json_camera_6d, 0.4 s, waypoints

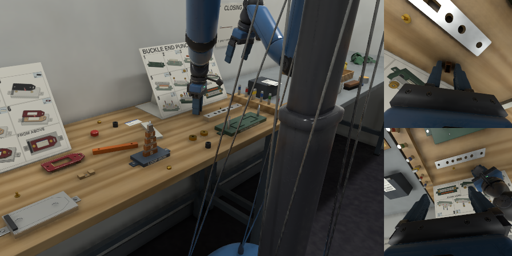R 187 -293 1375, -20 79 57, -75 25 -62, 94. L 23 -77 1414, -4 91 42, -33 38 -86, 31. Base. Camera 1380, 4 -91 -42
{"right": {"position": [0.187, -0.293, 1.375], "rotation": [0.635, 0.553, -0.540, -0.746, 0.254, -0.616], "gripper": 0.094}, "left": {"position": [0.023, -0.077, 1.414], "rotation": [0.944, 0.172, -0.282, -0.328, 0.383, -0.863], "gripper": 0.031}, "base": [0.000, 0.000, 0.000]}

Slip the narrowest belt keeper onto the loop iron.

{"right": {"position": [0.187, -0.293, 1.375], "rotation": [0.635, 0.553, -0.540, -0.746, 0.254, -0.616], "gripper": 0.094}, "left": {"position": [0.022, -0.074, 1.415], "rotation": [0.943, 0.172, -0.285, -0.331, 0.387, -0.861], "gripper": 0.012}, "base": [0.000, 0.000, 0.000]}
